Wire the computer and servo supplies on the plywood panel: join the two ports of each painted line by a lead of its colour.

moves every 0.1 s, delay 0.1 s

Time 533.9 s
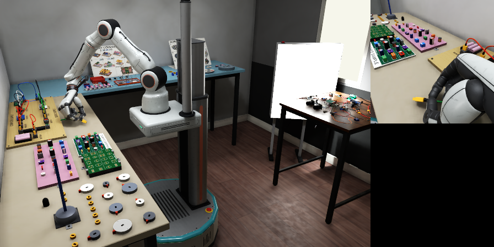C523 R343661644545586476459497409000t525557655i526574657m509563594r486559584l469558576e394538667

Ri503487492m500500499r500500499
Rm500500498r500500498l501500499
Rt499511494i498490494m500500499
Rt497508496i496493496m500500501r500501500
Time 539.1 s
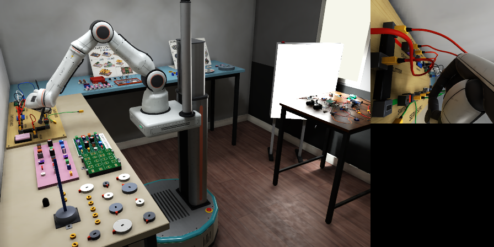C523 R296645641498563578404477516000t523558654i527573657m510565587r485561578l468560571e398536620

Rt502499499i501501499m500501496r500501497l500501498
Rm500499502r500500501l501499502
R503498501499498501500t501499499i500501499m500499505r500499502l500499502
R507492502496492502500t501495500i500506500m500497509r501496504l502496504
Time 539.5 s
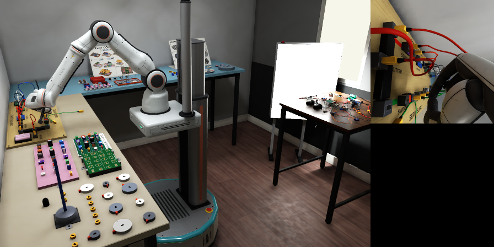C523 R296645641495563577404476514000t524556653i527575656m510564590r486561579l468559572e398535620

R511488502493487502500t501490501i499512501m499497511r500498506l501497508
R512488503492484502500t500488501i498514501m499500509r500498513l502496509
R511492503491483502500m499500509r500499511l501499509
R510495503490483501500t500496500i499504500m500500507r500499507
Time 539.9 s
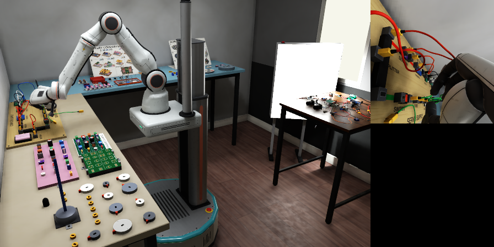C523 R300641641476571566404474493010t524544654i526590657m509562602r486558592l470555583e411524629

R509496503490484501500i499500500r500500503l500500502
R508498503491484500500l500500502
R507499503491484500500
R506500504491486499500t500501501l501500501
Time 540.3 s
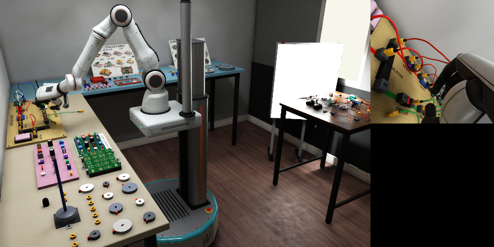C523 R302640641463578551407472475011t524544654i525590657m509561605r486558594l469555585e421518637

R505501504492487498500
R504501503493488497500t500501500
R503501502494489497500
R502501502495490497500
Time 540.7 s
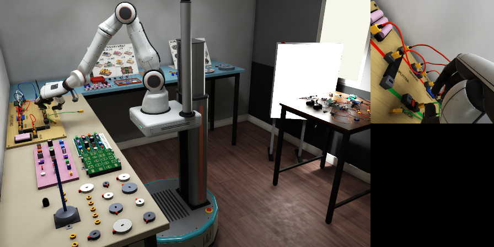C523 R304642642459584535412474460009t524545655i525590657m509561605r486558594l470555585e425516642

R502501502495491497500
R501500502495491496500
R501500501496491496500
R502501501497492496500
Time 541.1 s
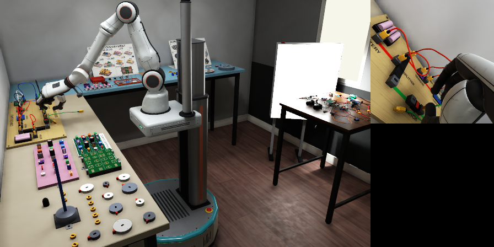C523 R304642642459587526416476451009t524545654i525590657m509561605r486558594l470555585e426516645

R502502501497492496500
R501502501497492495500
R501503500497492494500
R502503500497492494500
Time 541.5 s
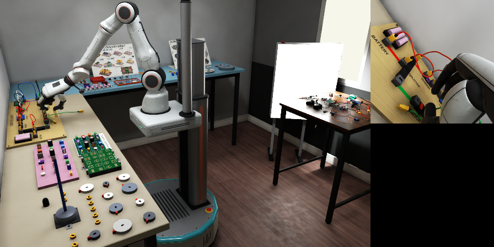C523 R305644642463591519421480442009t524545654i525590657m509561605r486558594l470555585e424517648

R502503501497492494500
R502503501497492493500
R501504501496491491500
R500506502496490489500
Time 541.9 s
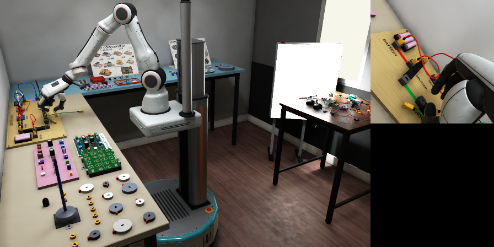C523 R305646642471595511427486433009t524545654i525590657m509561605r486558594l470555585e420518650

R500510502497490487500
R500513501497490486500
R500511501498493489500
hold
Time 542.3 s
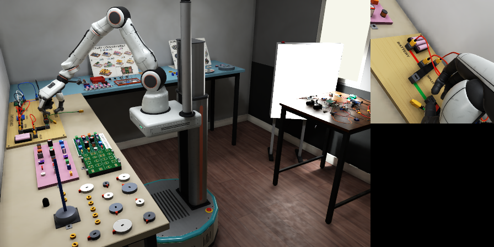C523 R306651642488599505436496424009t524545654i525590657m509561605r486558594l470555585e410524653

hold
R502498499
hold
hold
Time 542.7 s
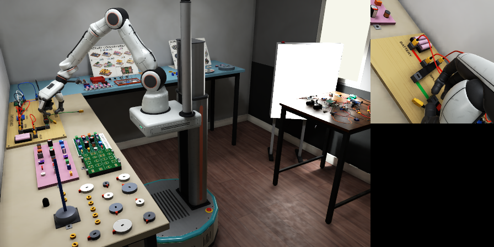C523 R306651642489599505436496424009t524545654i525590657m509561605r486558594l470555585e410524653

R501508499
R502517498
R502522498
R500520500
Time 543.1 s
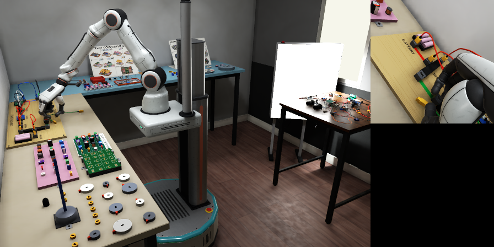C523 R306658642489599505436497424009t524545654i525590657m509561605r486558594l470555585e407526654

R500517500
R500513500
R501506500
hold
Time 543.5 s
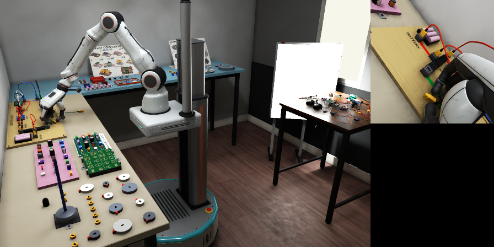C523 R306663642489599505436497424009t524545654i525590657m509561605r486558594l470555585e403528655

hold
hold
Rt500502500i500498500
Rt500504500i501495500
hold
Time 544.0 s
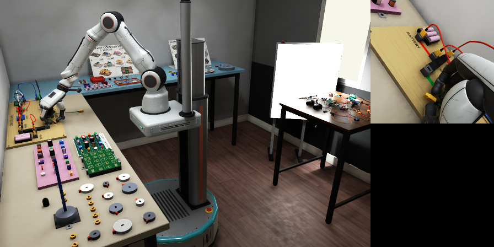C523 R306663642489599505436496424005t524547655i525587657m509561605r486558594l470555585e403528655

Rt500503500i501495500
Rt500502500i500495500
Rt500502500i500495500
Rt500503500i500495500
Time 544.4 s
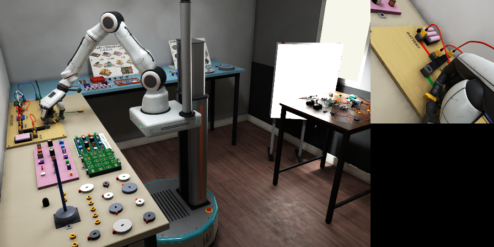C523 R306663642489599505436496424001t524550655i526582657m509561605r486558594l470555585e403528655

Rt500504500i501495500
Rt500504500i501495500
Rt500502499i500497498
R501500500t501508495i501491494m500501497r499500497l500501497
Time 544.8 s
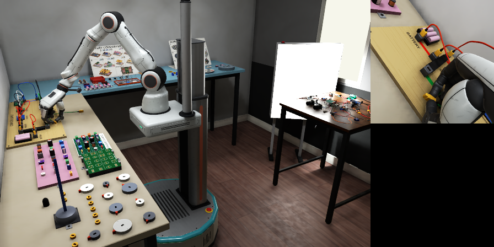C523 R306663642489599505436496424000t524552655i526578658m509561605r486558594l470555585e403528655

Rt502514492i503486490m500499495r499500496l501500496
R501499500t502516492i503484490m500500495r500500496l501501496
R501495500t502516492i503483490m500500495r500500496l501501496
R501490500m500500495r500500496l501501496
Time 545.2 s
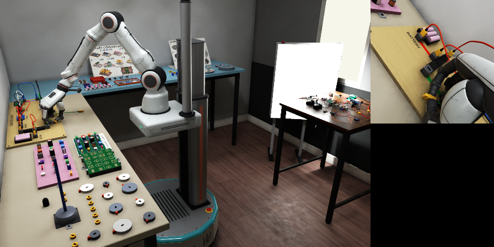C523 R306663642489599505436496424000t523553654i533576656m509561599r486558589l470556580e403528655

R501485500t504516492i496485491m500500496r500501496
R501483500t505516492m500500496r500501496l500501497
R501489500m500500496r500501496l500501497
Rm500500496r500501496l500501497
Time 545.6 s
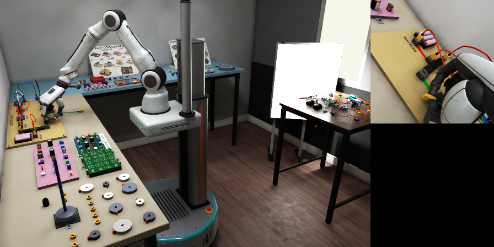C523 R306657642489599505436496424000t523554654i530577656m509561593r486558583l470558575e407526654

Rm500501497r500501496l500501497
hold
R503498500t506516492m500502498r499502498l500501498
R513494501500498500500
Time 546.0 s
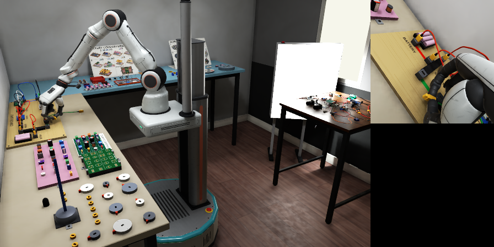C523 R306657642489599505436496424000t523553654i530577656m509563590r486559580l469559573e407526654

R525491503500496500500
R535492503500491500500
R540497502500486499500
R540501502500483499500
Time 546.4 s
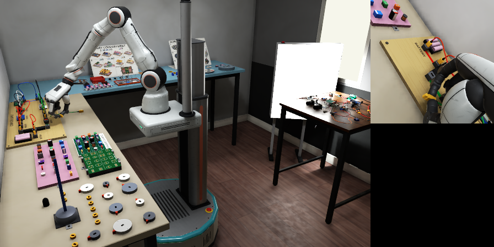C523 R319654643488599504446496416000t523553654i530577656m509564589r486560580l469559572e415521654

R539503502500482499500
R538505502500482499500
R537506502499481499500t507517492
R536508502499482499500
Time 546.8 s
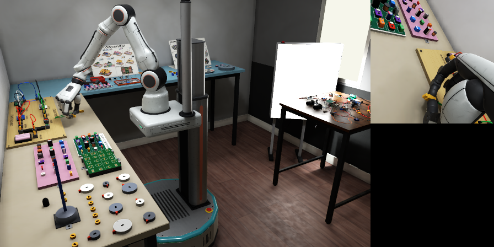C523 R335656644487599500471496405000t524553654i530577656m509564589r486560580l469559572e418520656

R537510502500483499500
R532515502500486499500
R525518502500490498500
R517518502500495498500
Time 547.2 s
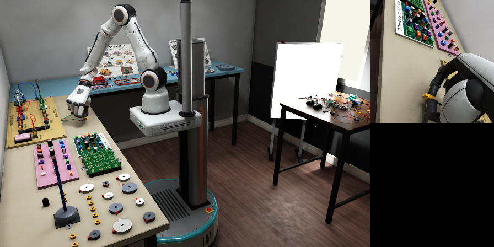C523 R349662646487599498491496401000t526554654i530577657m509564589r486560580l469559572e417521658

R511514501500498499500t504513494i499486492
R506507500500499499500t501504498i499495498
R502502500t499500500i501500500
Rt499499500i502501500
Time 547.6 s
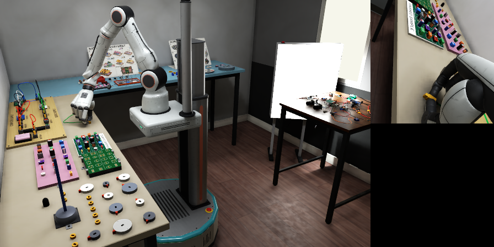C523 R352667646489599497493496400000t526552654i529578658m509564589r486560580l469559572e415522660

Rt499499499i501502499
Rt500498499i501502499
Rt500497499i501503499
Rt500497500
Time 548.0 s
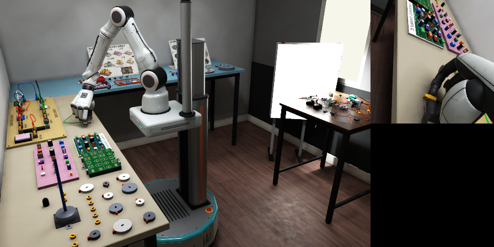C523 R352667646489599497493496400002t525549654i530581656m509564589r486560580l469559572e415522660

Rt500499500i499503500m500499505r500498503l500499502
Rt500501501i498502501m500498510r500497509l501497508
R500499499500499500500t500499501i498504501m500497511r500500507l500499506
R500498497500494496500t499497501i497504500m500500509r500499504l501499503
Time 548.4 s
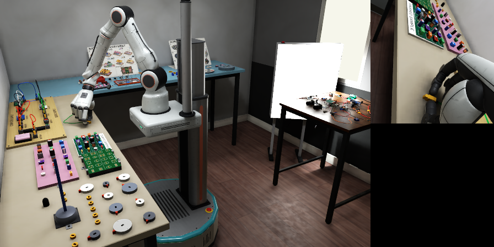C523 R352666646490599497494496400003t525549654i528585657m509561600r486559587l469557578e415522659

R500496494500490493500m500501506r500500503l501498504
R500497494500493495500i498502499l501498504
R501499494t500499500m500500502r500500503l501498504
R502500495i499500500r500500503l501500503
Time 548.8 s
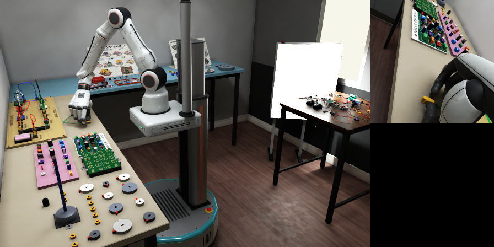C523 R352666643496600497503497400008t524546655i526588656m509562605r486558590l470555582e412523659

R501500496500500498500r500500503
R497500498500499492500
R494500499500498486500r500499502
R493501500500498483500
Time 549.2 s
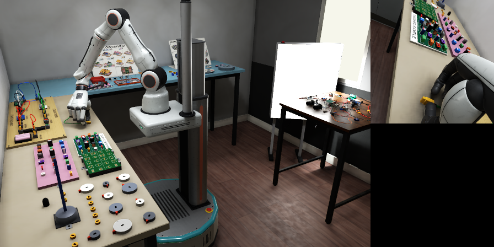C523 R351666642511599497504497400008t524546655i525588657m509562605r486557594l470555584e406526659

R493501501501498482500
R493501501501498482500
R493501500501498483500
R493502501501497483500
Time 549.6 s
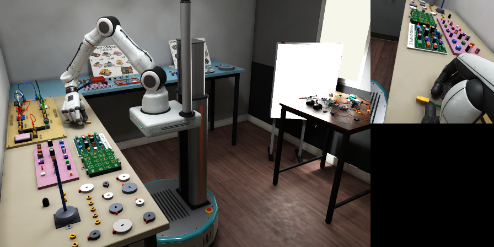C523 R349666642537593500507497400008t524546655i525588657m509562605r486557594l470555584e394537659

R494502501500497483500
R497501500500499490500
hold
hold
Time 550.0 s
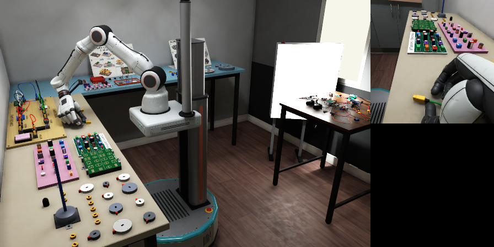C523 R348666643548588501508497400008t524546655i525588657m509562605r486557594l470555584e386545659

R501499500500500500500
hold
hold
R502499503500498500500t500503500i500497500
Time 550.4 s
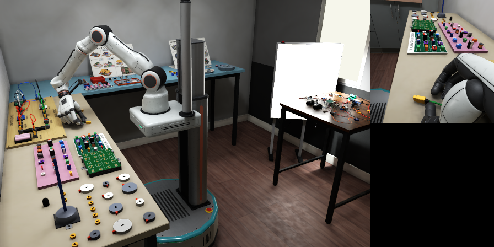C523 R348666643548587501508497400008t524546655i525588657m509562605r486557594l470555584e386545659

R503498505500497500500t500503499i500497499r500500499
R503498503500498500500t500502500i500498500r500501500
R502499501t500504500i501495500
hold
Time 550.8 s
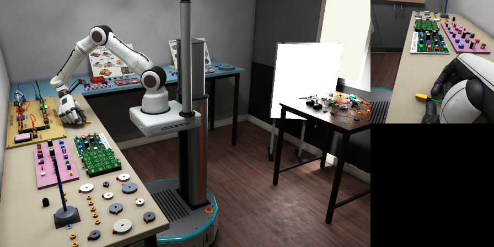C523 R349666644549587502511497401002t525550655i526583657m509562605r486558594l470555584e386545660

Ri501495500
Rt500503500i500495500
Rt500503500i500495500r500499500
Rt500504500i500495500
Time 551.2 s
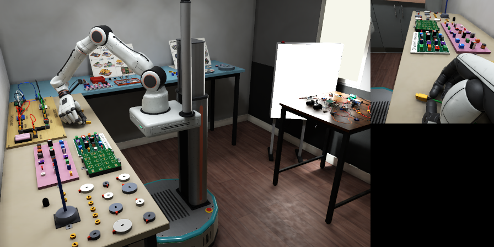C523 R349666644549587502511497401000t525553655i526578657m509562605r486557594l470555584e386545660

Rt500504500i501496500
Rt500504500
Rt500504500
R501496500t501505497i501493496m500500499r500501498l500501499
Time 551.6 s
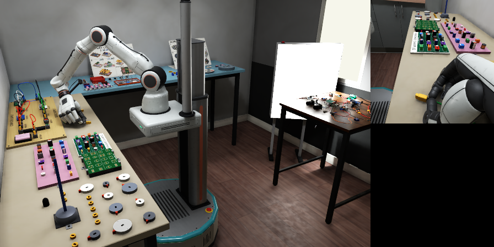C523 R349666644549587502511497401000t524556656i527576658m509562605r486557594l470555584e386545660

R501492500t502511493i502487492m500500496r500500496l500501497
R501488500t502517489i503482488m500500495r500500496l501500496
R502487500m500500495r500500496l501501496
R502491500t503518490i504482489m500500495r500500496l501501496
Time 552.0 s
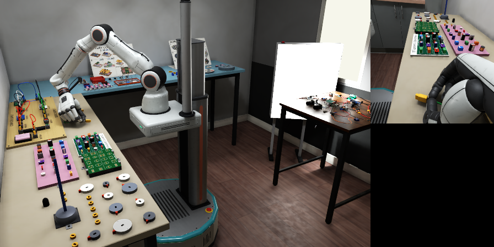C523 R349662644548588502511497401000t524556655i527575657m509562600r486557589l470556580e387543659

Rm500500496r500500496l501501497
Rt503516491m500500496r500501496l500501497
Rt503515492i503485490m500500496r500501496l500501497
Rt503512494i503488493m500500496r499501496l500501497
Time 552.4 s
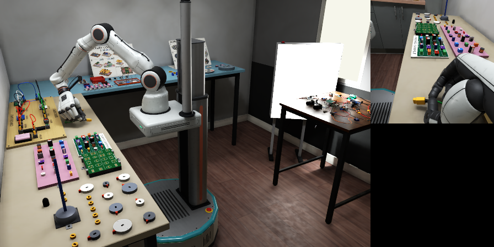C523 R349661644549587502511497401000t524557654i527574657m509562594r486558584l470558576e388543659

Rt502509495i502490494m500501497r499502498l500501498
Rt500506497i499493496m500501500r499502500l500500501
Ri497494496m500500503r500501502
R501493499i500493496m500500504l501499502
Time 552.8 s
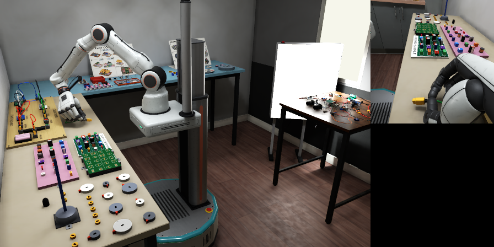C523 R349661644549587502511497401000t524557655i527574657m509563593r486559583l469558576e388543659

R501487499t501507496
R501488500t502508496i502492495m499500500
Ri502491495m500500498r500500499l500500499
Rt502509495i502491494r500501498
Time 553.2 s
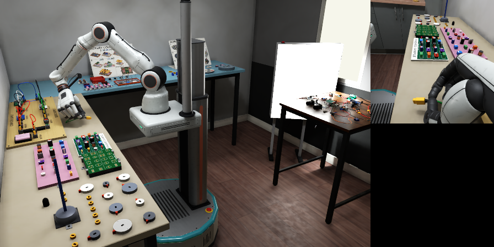C523 R349657644548587502511497401000t524557655i528573657m509563594r486559584l469558576e389541659

Ri501490494m500501498l500501498
R501498500t502510495m500501498r499501498
R498491499500501502500i501489493m500501498r499501498l500501498
R495481498501502505500t502512494m500500498r500501498
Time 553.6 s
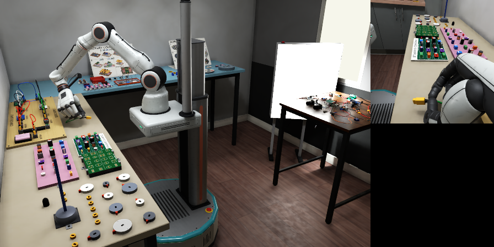C523 R349656644548588502510497401000t523557655i526574657m509564592r485560582l469559574e390540659

R492475498501505509500m500500498r500501498
R491474499501508512500m500500498l501500499
R492479500501510514500
R492483500501511515500r500501499
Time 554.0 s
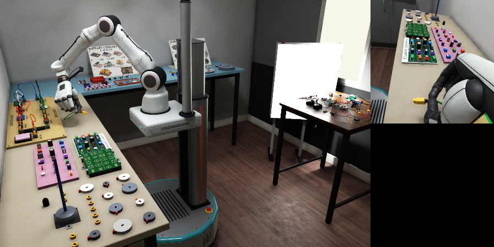C523 R343646643532595499500499400000t523557655i526574657m509564590r486561580l469559573e401530658

R492487501501510515500
R491489502501510515500
R491490502501510515500
R490491501501510515500
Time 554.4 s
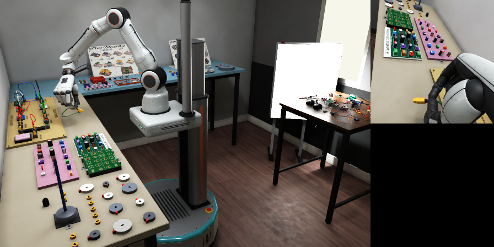C523 R338642644510599497484499401000t523557655i526574657m509564589r486561580l469559573e414522656

R490492501501510515500
R490493502502511515500
R490494501502510515500
R489495501502510515500
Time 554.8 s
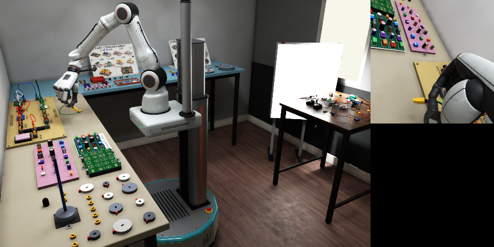C523 R331639644485599499468495405000t523557655i526574657m509564589r486561580l469559573e425517654

R488496501502511515500
R488496501502511515500
R488496500503510515500
R487497499503510514500
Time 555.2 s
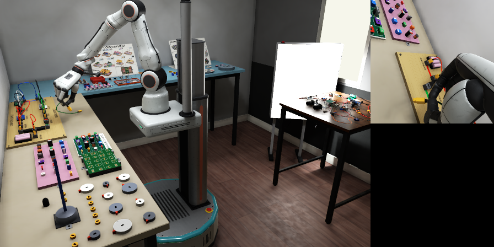C523 R324637645464593507455489412000t523557655i526574657m509564589r486561580l469559573e434514651

R485498499503511514500
R485498499504512514500
R485497499504511512500
R485498498504510511500
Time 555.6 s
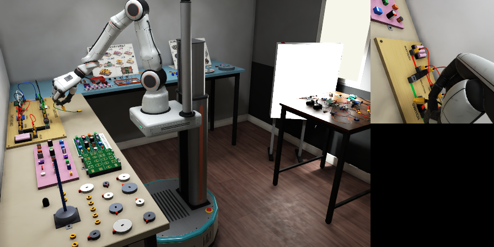C523 R318636646452586517444485419000t523557655i526574657m509564589r486561580l469559573e438513648

R485499498503510510500
R486500498503509509500
R486500497504509508500
R486501497504509508500
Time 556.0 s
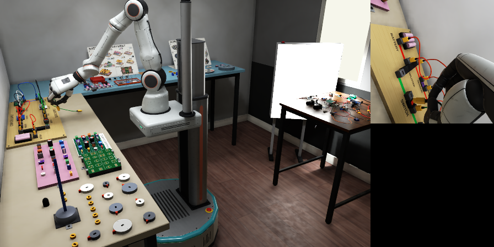C523 R311636645445578529434481427000t523557655i527574657m509564589r486561580l469559573e436514647

R486502497504508508500
R485504496504508508500
R484505495504509507500
R484506495505510507500
